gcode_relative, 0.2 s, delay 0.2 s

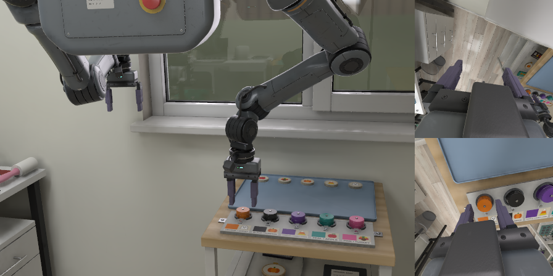R 302 -184 55, 2 0 -100, -16 -99 0, 52. L 599 229 264, 0 0 -100, 0 -100 0, 94. Base. Camera -943 -260 586, 95 13 -27, 12 -99 -4

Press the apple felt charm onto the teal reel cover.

T1 G91 G1 X43.2 Y-6.6 Z-0.8 A-0.9 B-5.1 C-0.4 S58.7
